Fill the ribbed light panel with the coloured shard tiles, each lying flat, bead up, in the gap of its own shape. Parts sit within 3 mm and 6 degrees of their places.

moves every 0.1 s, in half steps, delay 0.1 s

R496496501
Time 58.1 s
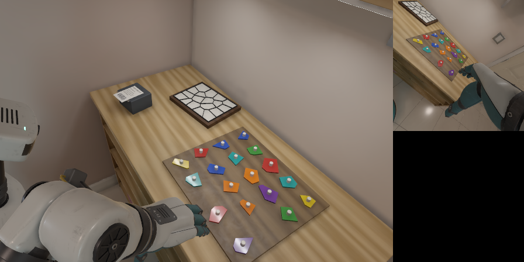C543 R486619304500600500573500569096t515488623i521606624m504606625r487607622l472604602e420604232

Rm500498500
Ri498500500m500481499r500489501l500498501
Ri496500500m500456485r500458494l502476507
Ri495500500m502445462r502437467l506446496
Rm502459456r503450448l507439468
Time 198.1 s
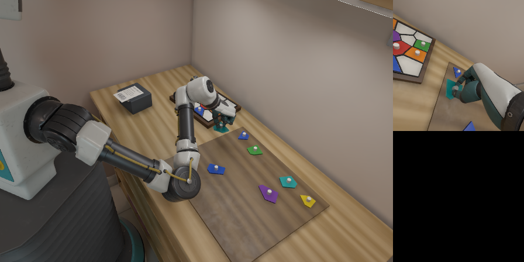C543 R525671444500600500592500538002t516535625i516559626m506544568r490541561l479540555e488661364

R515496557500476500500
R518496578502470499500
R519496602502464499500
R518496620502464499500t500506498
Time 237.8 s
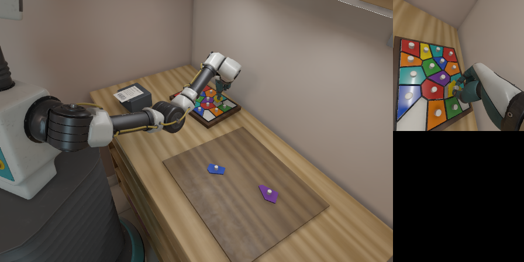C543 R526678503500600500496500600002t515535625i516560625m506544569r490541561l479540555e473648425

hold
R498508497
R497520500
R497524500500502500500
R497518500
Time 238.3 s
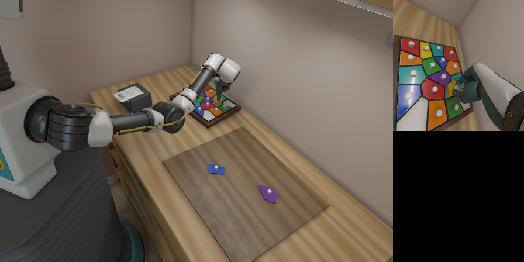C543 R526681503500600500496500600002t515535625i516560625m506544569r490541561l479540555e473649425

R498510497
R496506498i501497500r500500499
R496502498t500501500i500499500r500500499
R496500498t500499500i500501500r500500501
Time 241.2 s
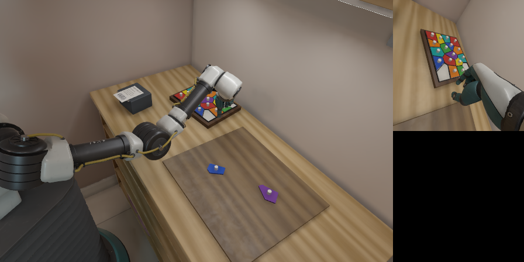C543 R524670462500600501507499600011t515529625i515565626m506543574r490540566l479539560e465645394

hold
hold
hold
hold
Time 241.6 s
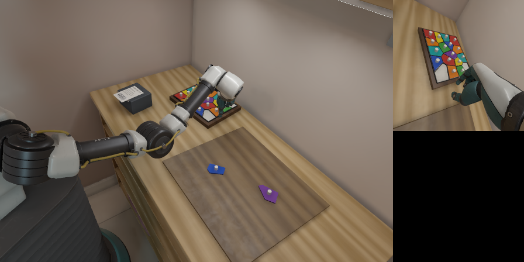C543 R525672465500600500507500600011t515529625i515565626m506543574r490540566l479539560e465645394

hold
hold
hold
hold
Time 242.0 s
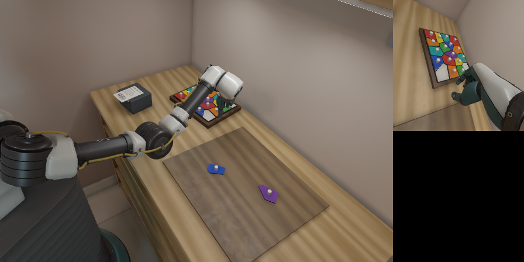C543 R525671464500600500507500600011t515529625i515565626m506543574r490540566l479539560e465645394

hold
R507496477500502500500
R517496454
R530496425499506498500
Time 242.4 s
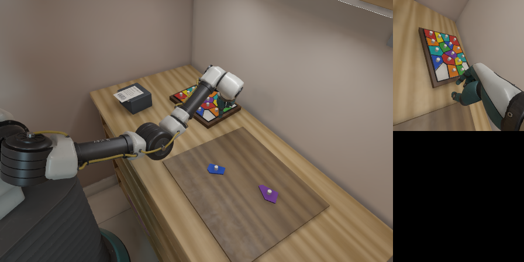C543 R526671461500600500508500600011t515529625i515565626m506543574r490540566l479539560e467647391

R538496409500506500500
R547496392500508500500
R553496380500508500500
R553496377500510500500
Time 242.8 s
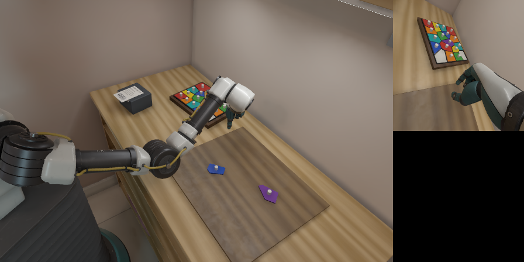C543 R534671444500600500512500599011t515529625i515565626m506543574r490540566l479539560e472650379

R555496376500510500500
R555496376500510500500
R555496376500508500500
R555496376500508500500
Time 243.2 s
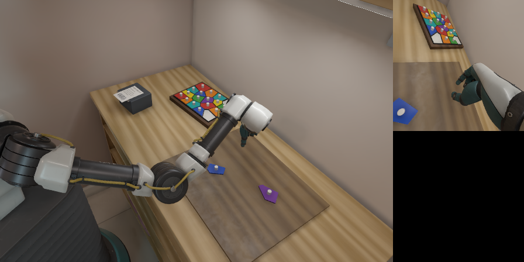C543 R547671417500600500519500598011t515529625i515565626m506543574r490540566l479539560e480649353

R553496377500510500500
R555496376500510500500
R552502378500510500500
R547520392500508500500
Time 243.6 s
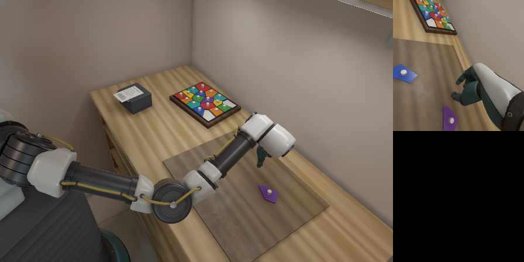C543 R557671397500600500524500597011t515529625i515565626m506543574r490540566l479539560e483643340

R538542406500506500500
R523552439500504500500
R510548467
R499532488
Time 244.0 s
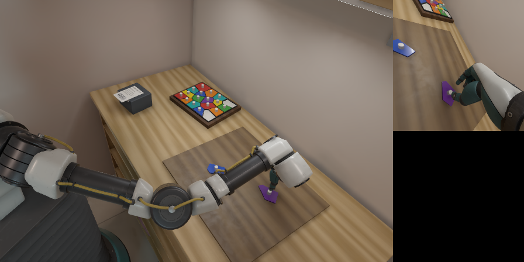C543 R564681380500600500528500596011t515529625i515565626m506543574r490540566l479539560e483639335

R496514498
hold
hold
hold
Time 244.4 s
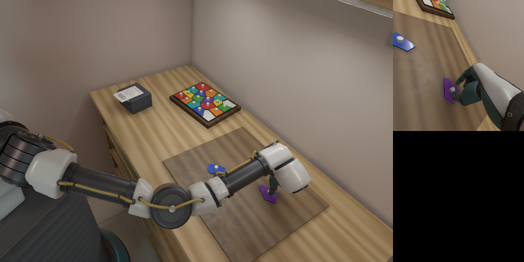C543 R565683380500600500528500596011t515529625i515565626m506543574r490540566l479539560e483640335

hold
hold
R490494497
hold
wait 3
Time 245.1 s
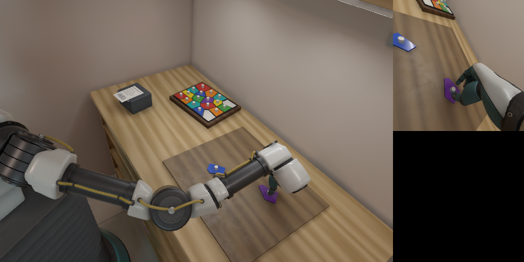C543 R564683380500600500528500596011t515529625i515565626m506543574r490540566l479539560e483640334

R494510499
R496522498t500507500i500493500
R496524498
R496514498t500507499i501493499
Rt500506499i501493499
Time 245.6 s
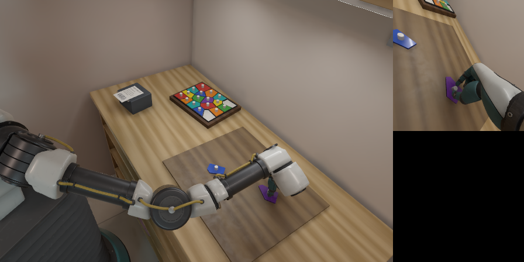C543 R564687380500600500528500596004t515533625i515560626m506543574r490540566l479539560e483641335

Rt500505498i501494498r500500499l500500499
Rm500500497r500500497l500500498
Rl501500497
Rt501505499m500500497r500500497
Rm500500497l501501498
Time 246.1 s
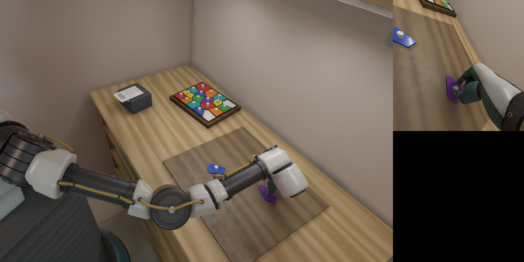C543 R564688380500600500528500596002t515534624i516559626m506544571r490540563l479539557e483641335

hold
R493492498m500500498r500501498l500501499
R493480498
R491460507502502499500
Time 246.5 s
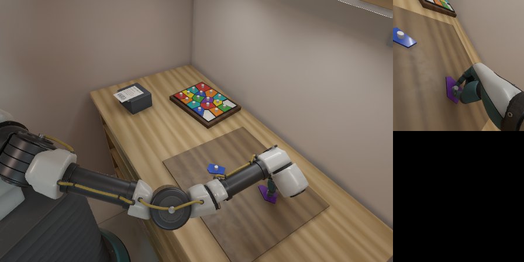C543 R564688380500600500528500596002t515534625i516559626m506544569r490541561l479540556e483641335

R483436521502504499500
R469430548499506498500
R453442580500510500500
R442464607500512500500
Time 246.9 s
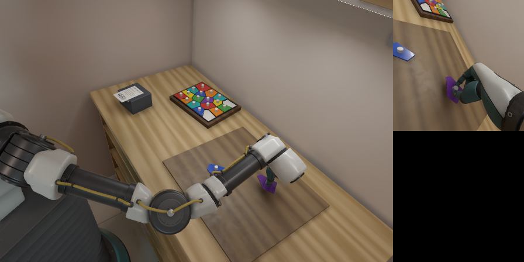C543 R561677386500600500531500595002t515534625i516559626m506544569r490541561l479540555e483639331

R437482618500514500500
R436494619500514500500
R436496619502514499500
R436496616502514499500
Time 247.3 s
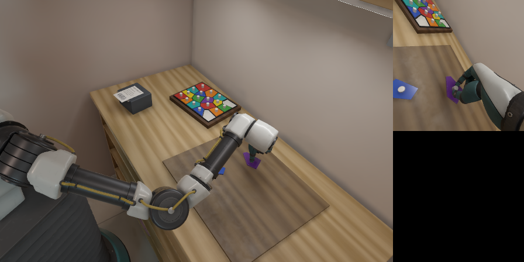C543 R548675412500600500541500591002t515534625i516559626m506544569r490541561l479540555e480651342

R436496619500514500500
R436496619500514500500
R436496622500514500500
R436496619500514500500
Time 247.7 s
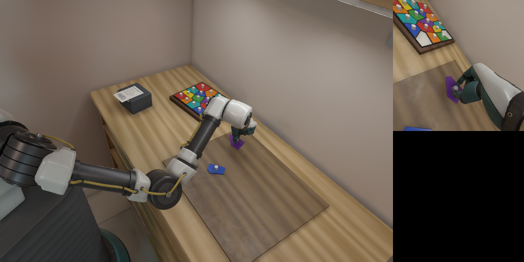C543 R538674432500600500548500588002t515534625i516559626m506544569r490541561l479540555e474658359

R439496617500514500500
R437496618500514500500
R437496618499514498500
R439498614500514497500
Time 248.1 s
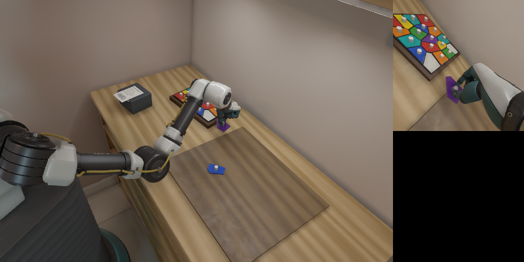C543 R526674455499600500556500583002t515534625i516559626m506544569r490541561l479540555e463661383

R441500610500514497500
R449506591502510499500
R462512565500508500500
R478514537
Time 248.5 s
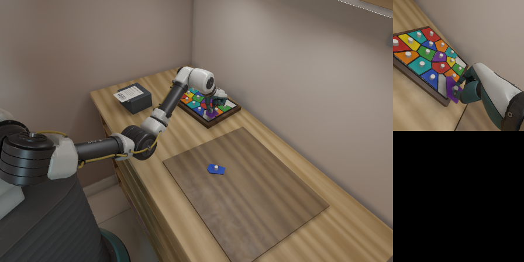C543 R516675475500600500563500578002t515534625i516559626m506544569r490541561l479540555e451656401

R490510516
hold
hold
hold
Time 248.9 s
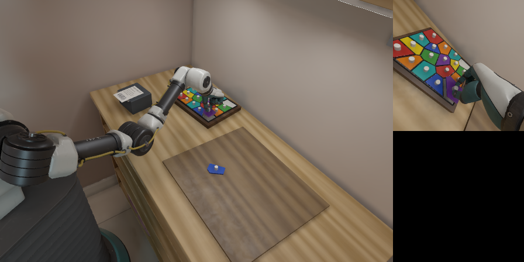C543 R514678479500600500564500577002t515534625i516559626m506544569r490541561l479540555e448655404

hold
hold
R499498498
R500498497
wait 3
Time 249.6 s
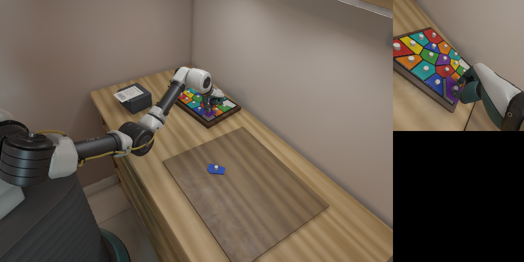C543 R514678479500600500564500577002t515534625i516559626m506544569r490541561l479540555e449655404

R499506498499502498500
R500518500
R497522500500502500500
R497516500
R496510498
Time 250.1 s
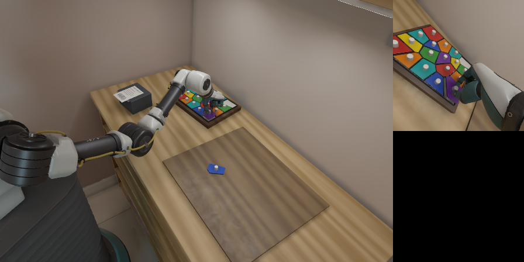C543 R515681479500600500565500576002t515534625i516559626m506544569r490541561l479540555e448656404

R499506498t501504499i500497499
R499502498t500501500i500499500
R499502498t500499500i500501500
Rt500497500i500503500
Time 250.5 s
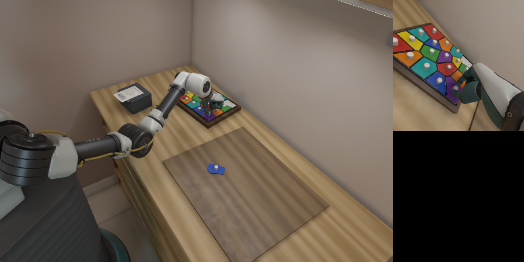C543 R515683479500600500565500576003t515534625i516559626m506544569r490541561l479540555e448657403

Rt500497500i500503500
hold
Rm500500502r500500502l500500501
Rm500499503l500500502
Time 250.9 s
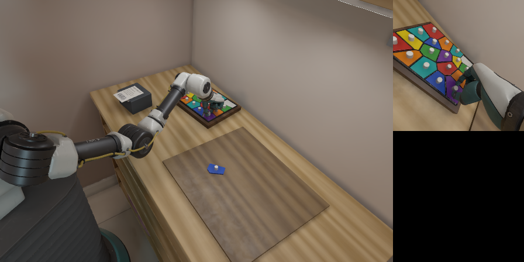C543 R515684479500600500565500576007t515530625i516562626m506544569r490541561l479540556e448657403

Rt500501500m500499503
R496492498t500498500i499503500m500500502r500500502l500500502
R496480498m500500502r500500502
R498466494500498500500r500500502
R512460473502488499500m500500502l500499501
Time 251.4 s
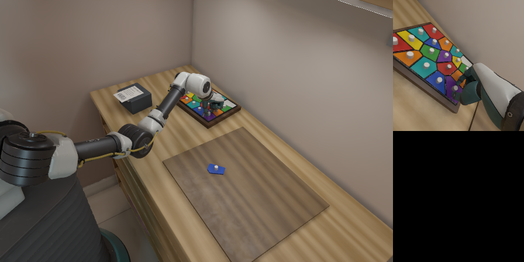C543 R515682479500600500565500576010t515529625i515564626m506543573r490541564l478540558e448656403

R527464441500478500500m500501501r500499501
R541476407500470500500r500499501
R544484384500470500500l501500501
R538494373500480500500
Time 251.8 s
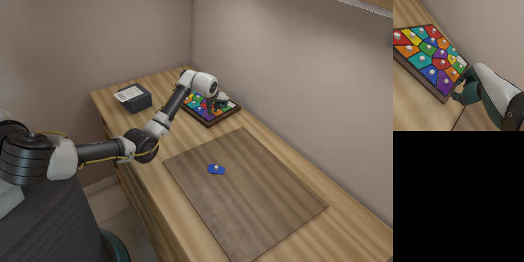C543 R521677466500600500553500585011t515529625i515565626m506544574r490540566l478539559e458660391

R527496369500496500500
R516496368500518500500
R506496368500536500500
R495496374498552501500
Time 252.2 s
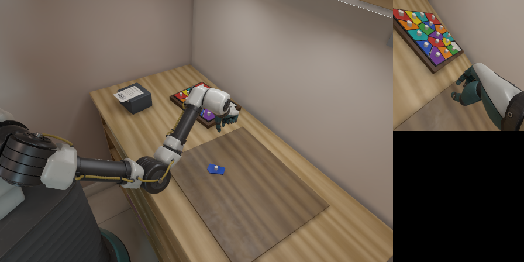C543 R526677441501600500554499584011t515529625i515565626m506544574r490540566l479539560e467667365

R487496386500560503500
R481496398501566502500
R479498405500570500500
R478506413500568500500
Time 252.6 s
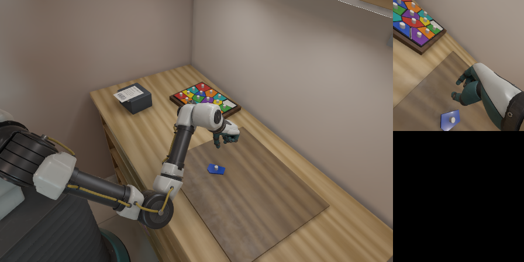C543 R524676422500600500579500561011t515529625i515565626m506544574r490540566l479539560e469668346

R477516426500562500500
R482526445500548500500
R487530464500532500500
R494522482498516501500
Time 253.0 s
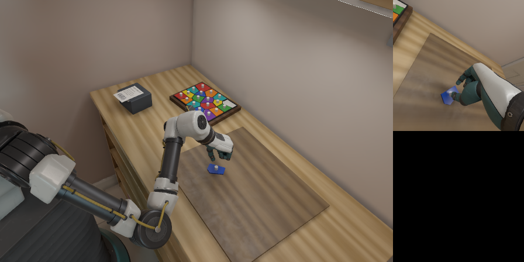C543 R520680407501600501597499525011t515529625i515565626m506544574r490540566l479539560e469667332

R497512492
hold
hold
hold
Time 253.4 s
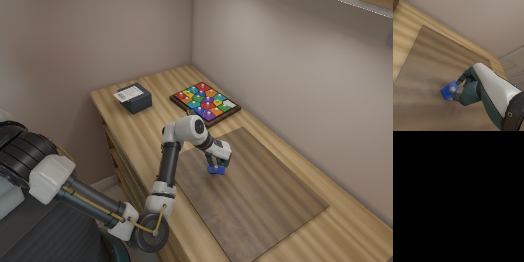C543 R520683405500600500598500518011t515529625i515565626m506544574r490540566l479539560e467668331

hold
hold
R498496501
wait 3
R497510502
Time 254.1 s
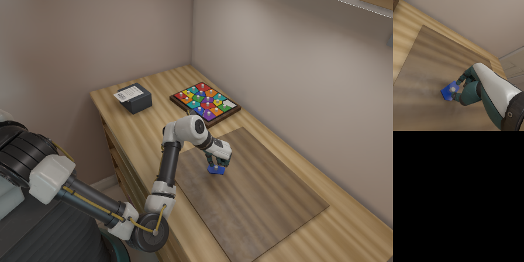C543 R520683405500600500598500518011t515529625i515565626m506544574r490540566l479539560e467669332

R497522502t500507500i501493500
R497524500
R499514498t500507500i501493500
Ri501493500
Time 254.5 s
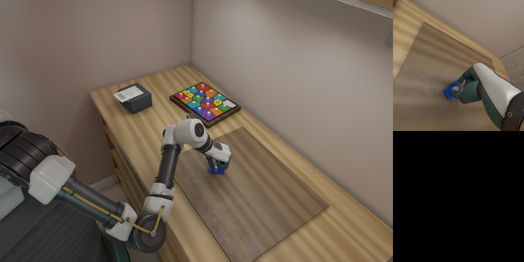C543 R520687405500600500598500518003t515534625i516560626m506544574r490540566l479539560e465671332

R497502500t500505498i500494498l500500499
Rt501506498m500500497r500500498l500500498
Rr500500497l500500497
Ri501495498m500500497r500500497
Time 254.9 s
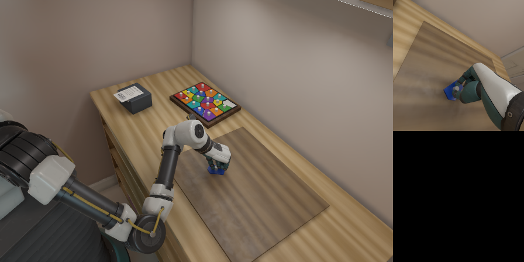C543 R520688405500600500598500518002t515534625i516558626m506544572r490540565l479539558e465671332

Rm500500497r500501498l500500498
hold
R497490500m500500498r500501498l500501498
R497476500
R497454500
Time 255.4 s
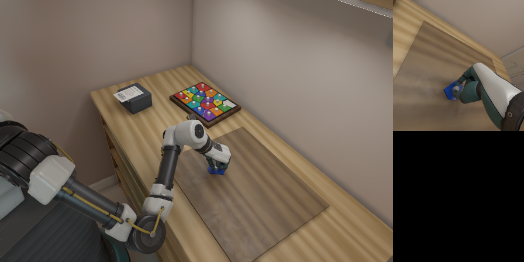C543 R520687405500600500598500518002t515534625i516559626m507544569r490541561l479540555e466670332

R497430500
R497420500
R497428500
R497452500
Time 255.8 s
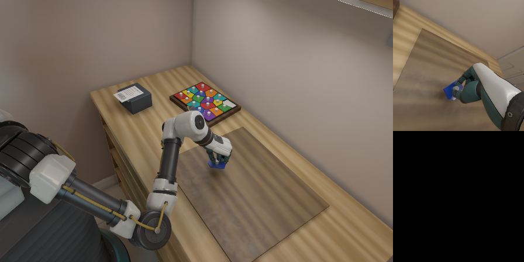C543 R520675405500600500598500518002t515534625i516559626m507544569r490541561l479540555e471665333

R497474500
hold
hold
B501500501
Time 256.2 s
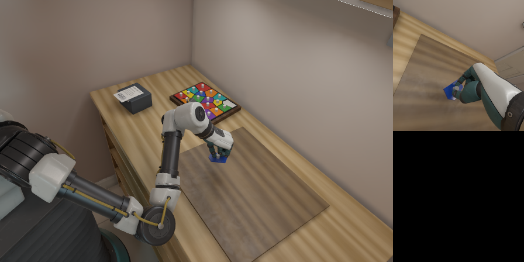C543 R520671405500600500598500518002t515534625i516559626m507544569r490541561l479540555e472663334

B506500509
B515501523
B526502538
B536504551
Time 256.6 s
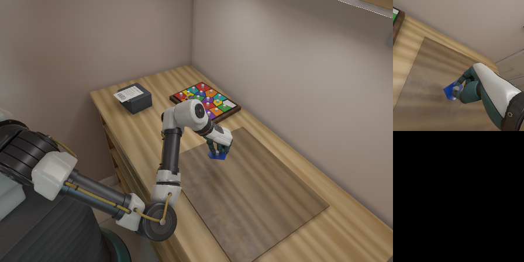C543 R519671411500600500598500521002t515534625i516559626m507544569r490541561l479540555e473663340

B542504559
B543505562
B540504559
B534504551
